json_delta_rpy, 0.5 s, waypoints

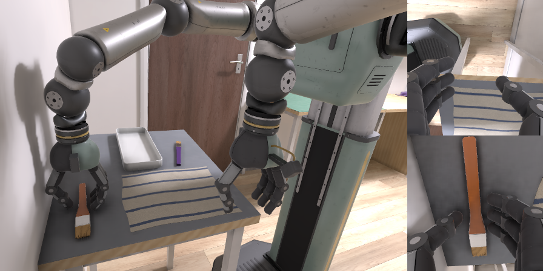R 670 -102 24, -2 1 -100, -99 13 2, 32, tips 0 -26 145, 23 24 147, 0 24 147, -23 24 147. L 413 142 102, 0 0 -100, 98 -19 0, 56, tips 0 38 145, 23 -36 147, 0 -36 147, -23 -36 147. Base. Camera 712 416 380, -52 -77 -36, -84 53 9

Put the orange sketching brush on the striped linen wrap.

{"right": {"position": {"x": -0.1, "y": 0.0, "z": -8.1}, "thumb": {"thumb_x": 0.0, "thumb_y": -0.5, "thumb_z": 0.4}, "index": {"index_x": 0.0, "index_y": 0.0, "index_z": 0.1}, "middle": {"middle_x": 0.0, "middle_y": 0.0, "middle_z": 0.1}, "ring": {"ring_x": 0.0, "ring_y": 0.0, "ring_z": 0.1}}, "left": {"position": {"x": 0.0, "y": -0.1, "z": 0.2}, "thumb": {"thumb_x": 0.0, "thumb_y": -0.1, "thumb_z": 0.1}, "index": {"index_x": 0.0, "index_y": -0.4, "index_z": 0.0}, "middle": {"middle_x": 0.0, "middle_y": -0.4, "middle_z": 0.0}, "ring": {"ring_x": 0.0, "ring_y": -0.4, "ring_z": 0.0}}}
